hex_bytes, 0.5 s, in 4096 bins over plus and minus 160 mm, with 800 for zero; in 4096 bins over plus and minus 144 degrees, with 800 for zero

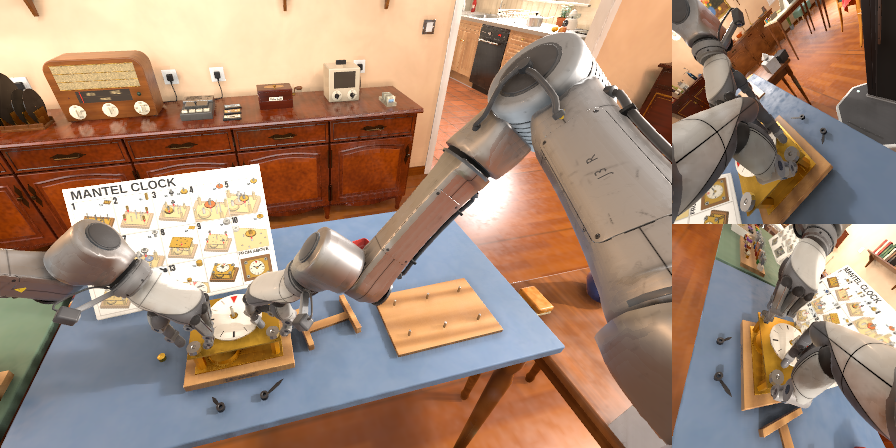R -121 533 374, -2 100 2, -94 -3 34, 18, tips 15 26 134, 16 75 135, 7 46 73, -11 44 67. L -259 534 340, 2 100 -1, -100 2 5, 20, tips 14 -26 134, 16 -76 135, 7 -48 73, -11 -44 67. Base. Camera 639, 0 61 79, 100 0 0

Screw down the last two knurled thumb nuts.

8057F87FE7FE81C48FD0180080080080480D80080180E82E8017FD8227EE7F07F18087E2488D018027F480080080080080180481D7FF80081D800800800
